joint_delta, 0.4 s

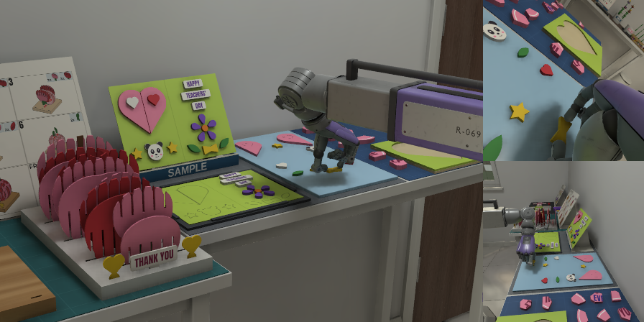R joints 7 88 128 -36 -97 102, 629 -183 17, 0 -1 -100, -35 -94 0, 10, tips 18 25 105, 18 69 105, 7 32 74, -8 28 67, -17 30 59. Torso joints 546. Base. Camera -221 1232 601, 58 -75 -33, -78 -62 2

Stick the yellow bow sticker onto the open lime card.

R422505506514450558490t500508497i501490496m500500497r499501497l500501499 B500500500
